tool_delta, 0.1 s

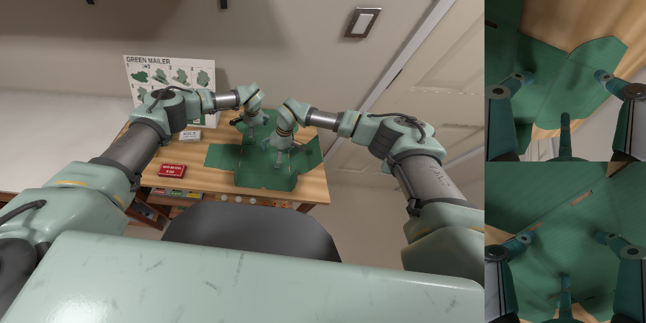R 152 590 423, -1 100 0, -92 -1 -40, 101, tips 0 -58 147, 50 30 146, -51 30 146. L 55 561 566, 11 94 33, -76 -13 63, 101, tips 0 58 146, 49 -33 147, -50 -29 147. Base. Head 6 56. Camera 1457, 0 83 55, 100 0 0

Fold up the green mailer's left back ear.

R502500514501501500502t500501500i498500501m495501500 L492502481497502501501t500500500i501502500m500500500 B500500500
